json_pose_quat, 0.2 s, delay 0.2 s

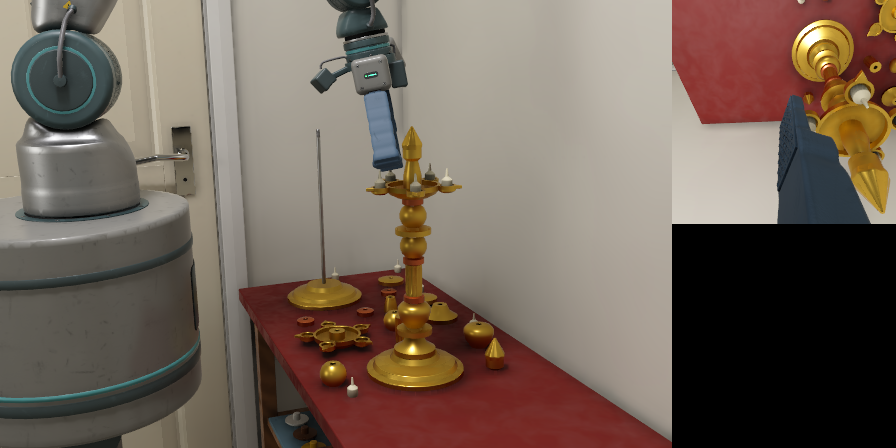R 441 -111 355, 15 -9 -98, 45 89 -1, 90. Base. Camera -44 -1101 520, 36 90 -22, 92 -38 -3
{"arm": {"position": [0.441, -0.111, 0.355], "rotation": [0.085, 0.232, 0.969, -0.026], "gripper": 0.090}, "base": [0.000, 0.000, 0.000]}

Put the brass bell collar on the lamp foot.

{"arm": {"position": [0.443, -0.034, 0.370], "rotation": [0.158, 0.334, 0.927, -0.060]}}
